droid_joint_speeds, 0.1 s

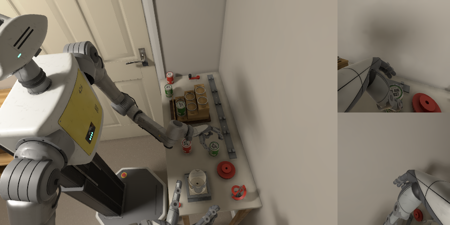R joints -13 35 20 136 -119 49 -83, 476 -257 1266, 54 84 1, 78 -49 -39, 104, tips 9 -10 133, 25 112 135, 7 113 135, -11 113 131. L joints 4 12 -40 91 -42 -50 115, 597 100 907, 52 -40 -75, -73 -66 -16, 70, tips 12 -8 134, 26 -93 135, 7 -94 136, -11 -43 72. Torso joints 924. Base. Camera 464 -420 1894, -8 60 -80, 99 0 -11

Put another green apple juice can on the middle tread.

[0.00, 0.00, 0.00, 0.00, 0.00, 0.00, 0.00, 0.00, 0.000, 0.000, 0.000, 0.000, 0.000, 0.000, 0.000, 0.000, 0.000, 0.000, 0.000, 0.000, -0.06, -0.03, 0.04, -0.22, -0.18, 0.26, 0.24, 0.35, 0.005, -0.022, -0.001, 0.000, 0.022, 0.000, 0.000, 0.022, -0.010, 0.000, 0.000, 0.000, 0.000, 0.000, 0.000, 0.00]
